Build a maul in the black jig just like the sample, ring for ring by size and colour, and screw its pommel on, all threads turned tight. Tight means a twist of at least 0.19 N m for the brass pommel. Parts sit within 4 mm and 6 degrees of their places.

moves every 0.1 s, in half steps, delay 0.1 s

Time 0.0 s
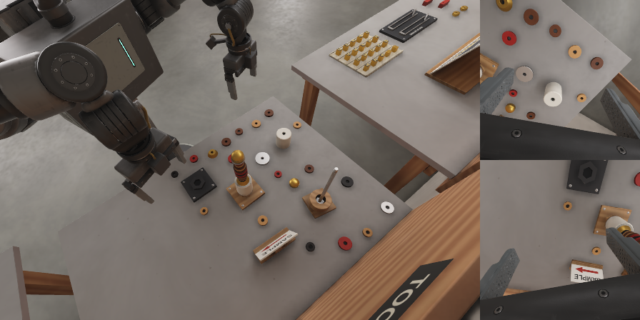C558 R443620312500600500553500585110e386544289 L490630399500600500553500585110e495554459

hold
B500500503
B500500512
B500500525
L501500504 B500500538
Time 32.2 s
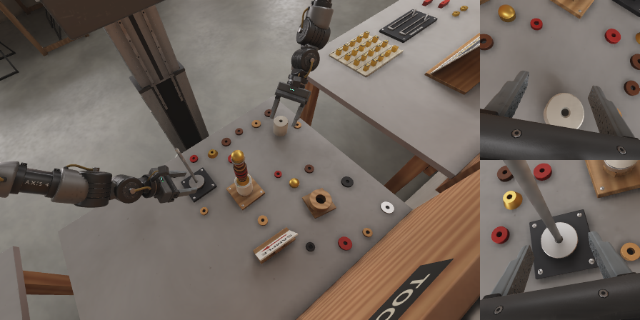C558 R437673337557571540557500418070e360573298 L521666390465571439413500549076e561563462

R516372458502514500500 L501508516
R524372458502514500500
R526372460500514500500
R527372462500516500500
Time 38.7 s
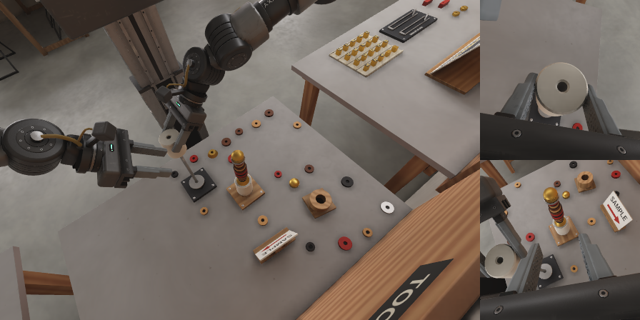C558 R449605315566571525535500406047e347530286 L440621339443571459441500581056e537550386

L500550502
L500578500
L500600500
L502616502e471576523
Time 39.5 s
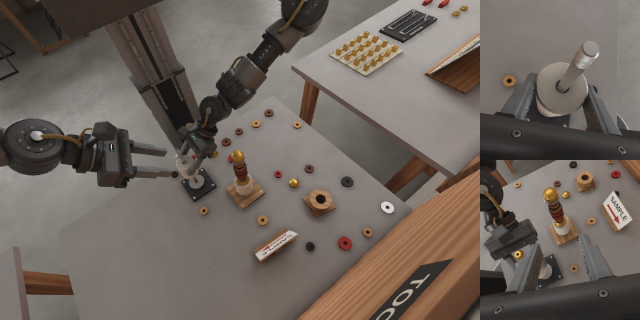C558 R449605315566571525535500406047e347530286 L440656339442571459442499581056e528574393

L502566500
L502538500
L502520500500500500515
hold
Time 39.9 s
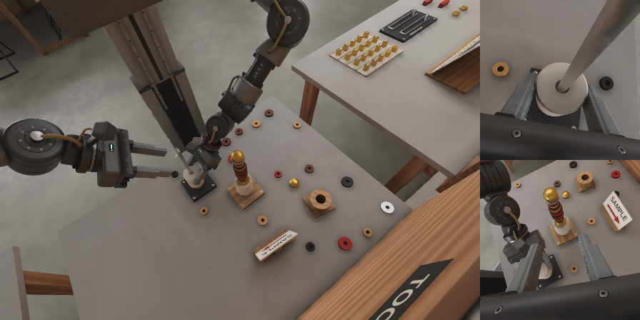C558 R449605315566571525535500406047e347530286 L440671339443571459442500581056e521583395

hold
hold
L500498502
L507490507
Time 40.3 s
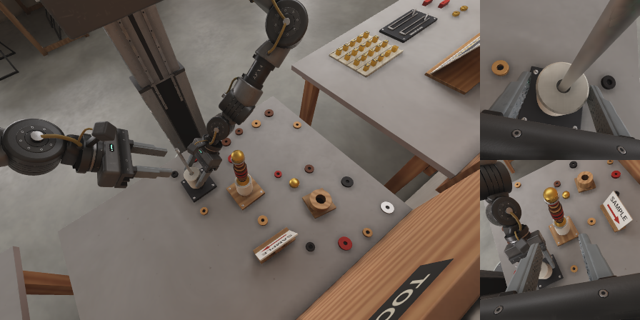C558 R449605315566571525535500406047e347530286 L440672339443571459441500581071e520583395

L517480516500498500500
L532470535500490500500
L538468556498478500500
L533486571498460500500
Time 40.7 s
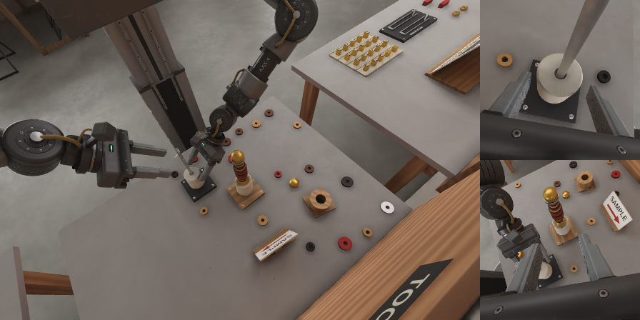C558 R449605315566571525535500406047e347530286 L445668344445571456438500578071e526581398

L522508579500446502500
L513522580500440502500
L514526576500438500480e468576602
L513530572500442498500
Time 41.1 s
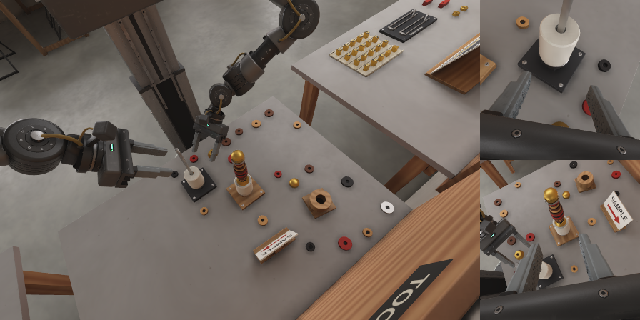C558 R449605315566571525535500407047e347530286 L449669360465570438413500549071e531591418

L512534567500448500500
L510534553500462500500
L506528532498476500500
L502518511
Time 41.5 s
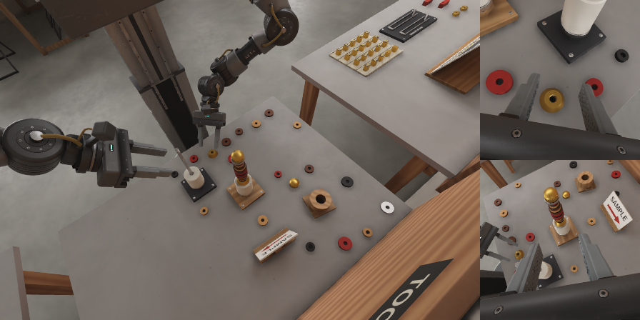C558 R449605315566571525535500406047e347530286 L452675372486571431402499519051e521603435

hold
L500500498
hold
L500500500500500498472
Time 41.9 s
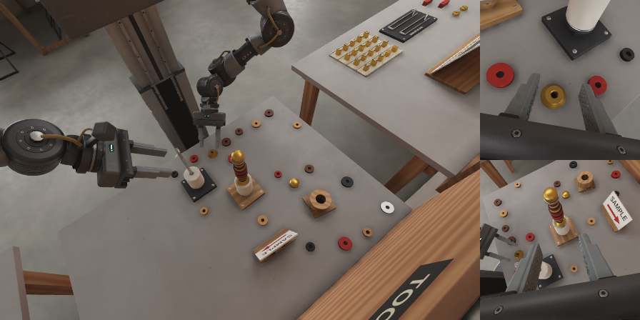C558 R449605315566571525535500406047e347530286 L452677373488570430401500516051e518605437

L498504489
L496512477
L497530465
L497546463
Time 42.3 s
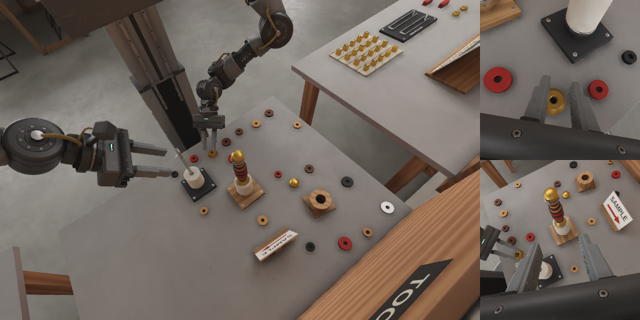C558 R449605315566571525535500406047e347530286 L451679370489570430401501516023e517606435

L497546475
L499534494
L499518514
L500506531500502500500
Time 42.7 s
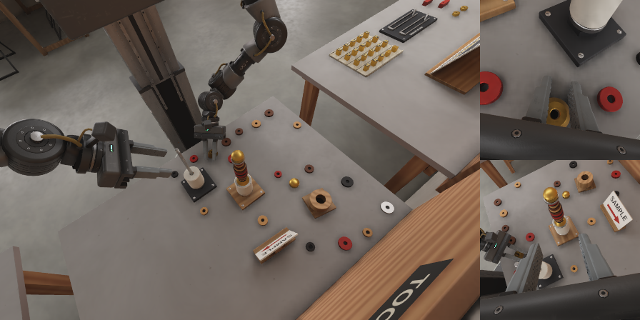C558 R449605315566571525535500406047e347530286 L451687366489571430401501516023e513607433

L499500547500504500500
L497502558502508500500
L500502573502512500500
L512502586500514500500e532492559
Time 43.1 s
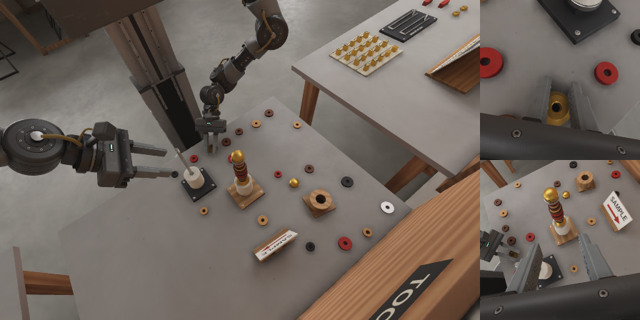C558 R449605315566571525535500407047e347530286 L450687375486571431402500520023e514608437

L530500591500520500500e549482562
L544502588500526500500e565468553
L563504577500528500500e573458553
L571502566502524500500e570454550
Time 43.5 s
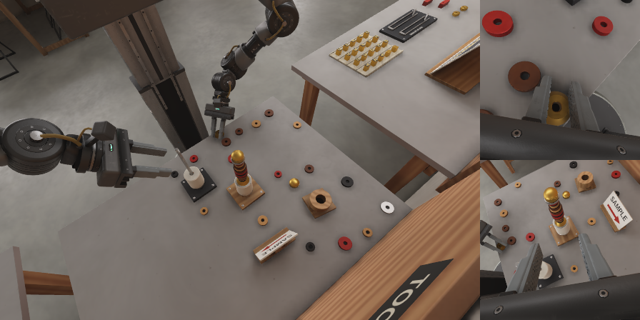C558 R449605315566571525535500406047e347530286 L457687393475570433406500535023e524604449

L578500562502516500500e563454545
L579500558500508500500e551458552
L580500560e541460561
L580500560500502500500
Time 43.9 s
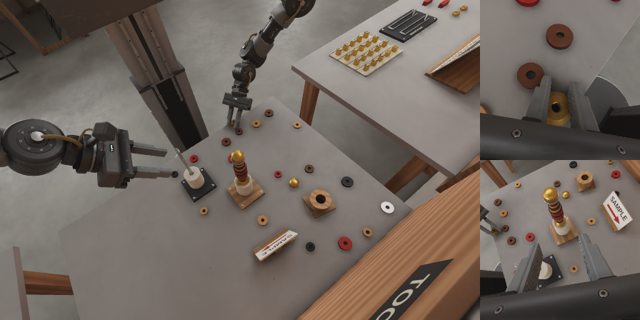C558 R449605315566571525535500406047e347530286 L473688406469571437410500544023e536595459

L581500558500504500500
L577502555500506500500
L566502547500508500500
L552500538500508500497
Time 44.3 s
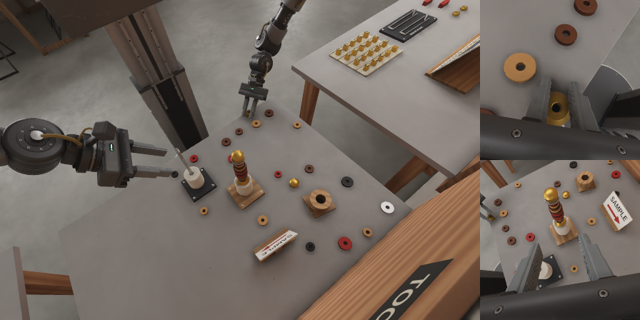C558 R449605315566571525535500406047e347530286 L489687418467571438412500547023e544586469

L534502527500506500490e510482522
L521502516e502490521
L511502508
L504502503500500500509
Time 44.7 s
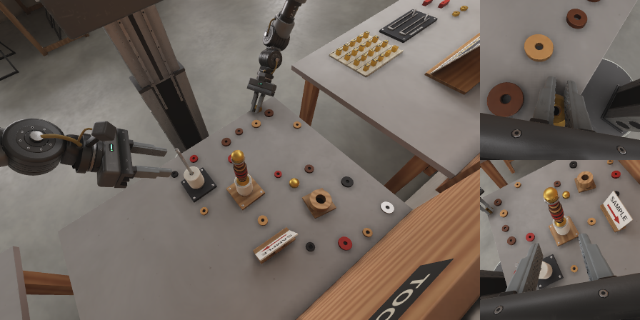C558 R449605315566571525535500406047e347530286 L496687423464570439414500550013e546582473

hold
hold
hold
hold
hold
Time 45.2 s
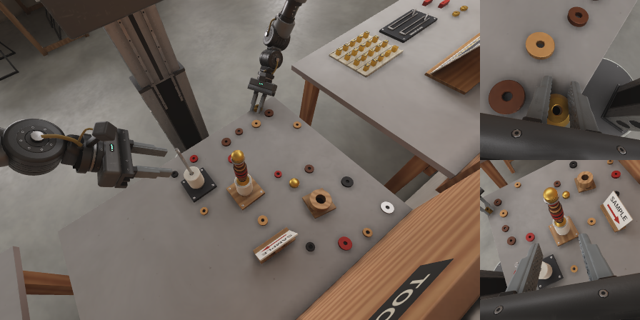C558 R449605315566571525535500406047e347530286 L496688423464570439414500550022e546582474

hold
L498500498
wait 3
L500500502
L501500506
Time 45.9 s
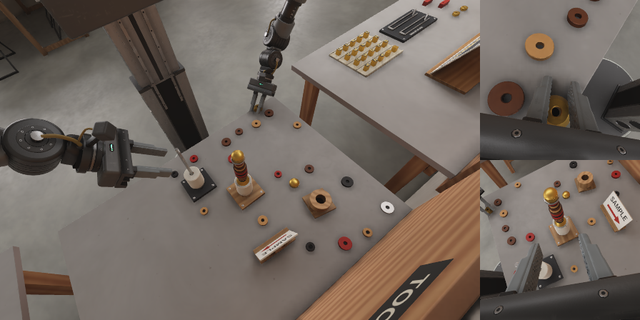C558 R449605315566571525535500406047e347530286 L496688423464570439414500550022e546582474

L502500511
L502500513
L502500513
L500498508500500498534
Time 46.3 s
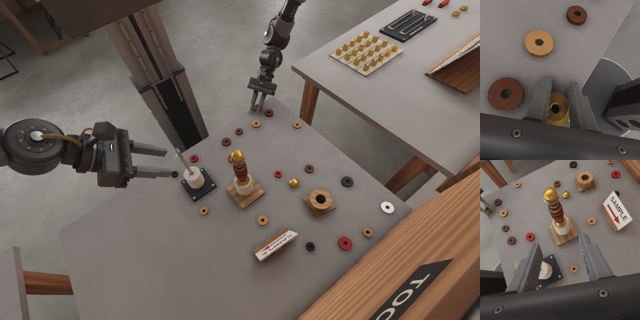C558 R449605315566571525535500406047e347530286 L496687425464570439414500550022e546582475

L500486502
L498474498500498500500
L500476498501486504500
L502486500503474507500
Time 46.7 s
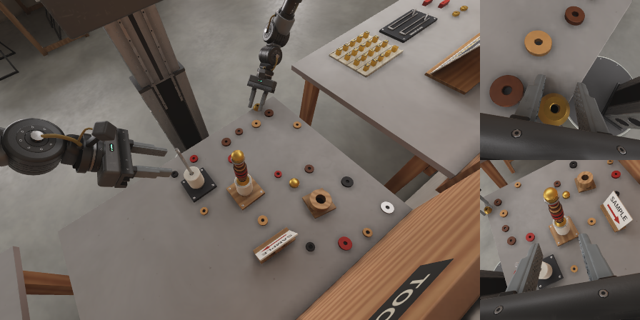C558 R449605315566571525535500406047e347530286 L496685426465571439413500550045e547580476

L502492502504464509500
L503492505504458509500
L503492505502452511500
L505492505502448513500
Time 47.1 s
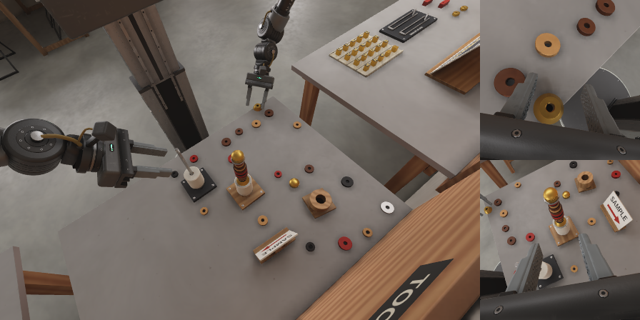C558 R449605315566571525535500407047e347530286 L496682426476571434404494528056e545580481

L505494505499444514500
L505494505499442514500
L505494507497438514500e453534524
L507494507495436513500
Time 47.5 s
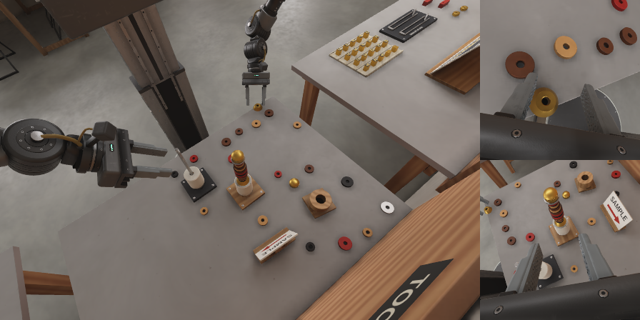C558 R449605315566571525535500407047e347530286 L498681427497570429402484488056e537585488

L506498509493436513500
L506498509491436513500
L504498509491434513500
L502498509490436510500e410534534
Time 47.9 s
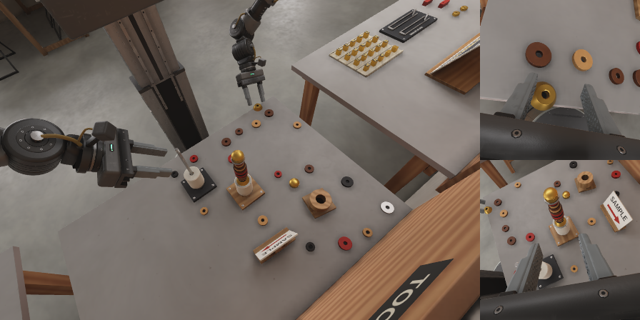C558 R449605315566571525535500407047e347530286 L499680429523568430419473447056e526592492

L500500508488436510500e396530543
L502500513488440508500e390526542
L502502511489442506500e390524530
L502502511489446504500e391522518
